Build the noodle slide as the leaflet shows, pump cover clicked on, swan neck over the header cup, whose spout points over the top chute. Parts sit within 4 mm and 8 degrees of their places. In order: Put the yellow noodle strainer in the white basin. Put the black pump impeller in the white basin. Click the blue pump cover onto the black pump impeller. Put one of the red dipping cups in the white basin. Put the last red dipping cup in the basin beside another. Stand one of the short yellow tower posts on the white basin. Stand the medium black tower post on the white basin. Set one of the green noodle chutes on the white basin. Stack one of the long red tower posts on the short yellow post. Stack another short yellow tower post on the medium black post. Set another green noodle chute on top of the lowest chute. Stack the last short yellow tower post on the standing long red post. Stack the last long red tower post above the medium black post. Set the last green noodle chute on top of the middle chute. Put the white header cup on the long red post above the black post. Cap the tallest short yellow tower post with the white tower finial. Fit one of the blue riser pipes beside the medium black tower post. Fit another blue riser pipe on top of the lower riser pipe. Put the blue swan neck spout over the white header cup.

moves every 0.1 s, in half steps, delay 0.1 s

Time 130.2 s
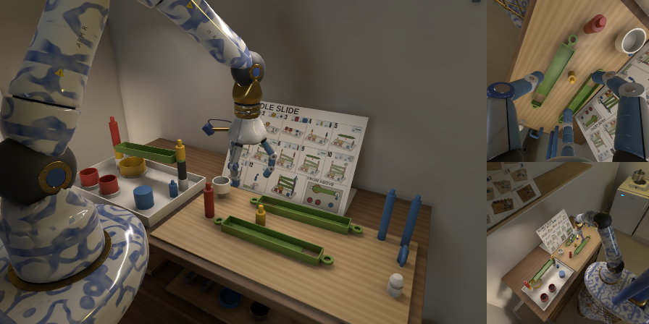C527 R505600425499600500547500588084t500450646i543525647m457525646e447488394

R533572468
R519578481498502499500
R510576490
R503564495
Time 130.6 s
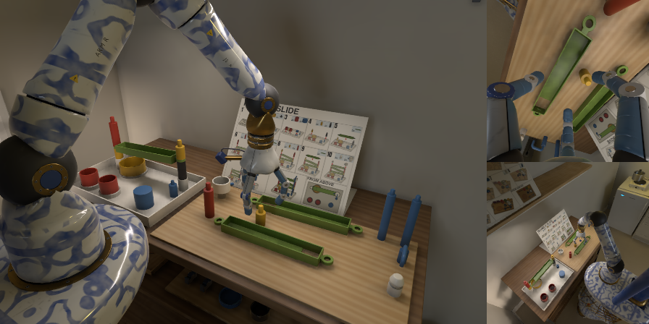C527 R511618418499600500549501587084t500450646i543525647m457525646e459496399

R501548498
R500526500
hold
hold
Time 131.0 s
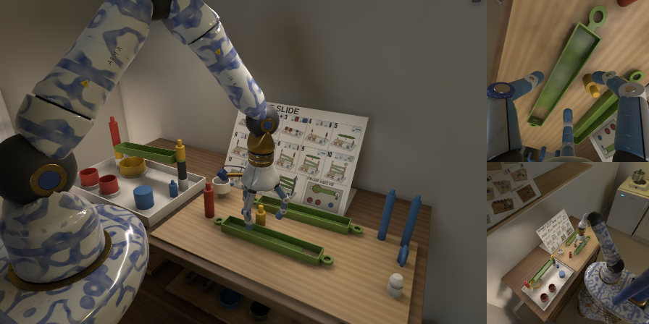C527 R511625418500600500549500587084t500450646i543525647m457525646e462500401

hold
R497516501
R493532501
R496542500
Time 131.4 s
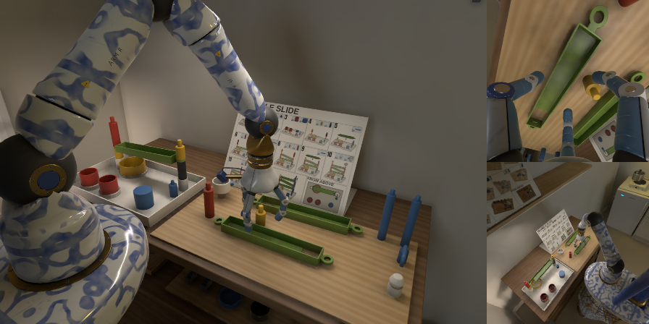C527 R511627418499600500549500587084t500450646i543525647m457525646e463500401

R498542499
R500534500
R500524500
R500514500
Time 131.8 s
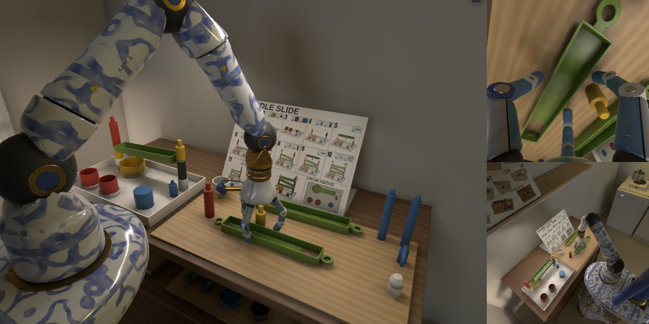C527 R510635418500600500549500587084t500450646i543525647m457525646e467505404

hold
hold
Rt500503500i498498500m502499500
Rt500509500i493496500m507496500
Rt500512500i490494500m510494500
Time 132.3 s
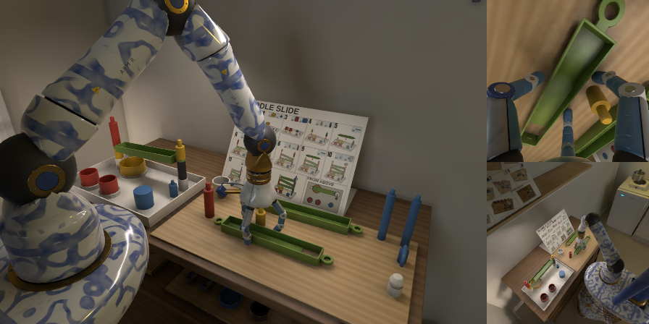C527 R510637418500600500549500587081t500452647i542524647m457525647e468506404

Rt500512500i490494500m510494500
Rt500511500i489494500m510494500
Rt500501499i498498499m501499499
Rt500504498i496496498m504497498
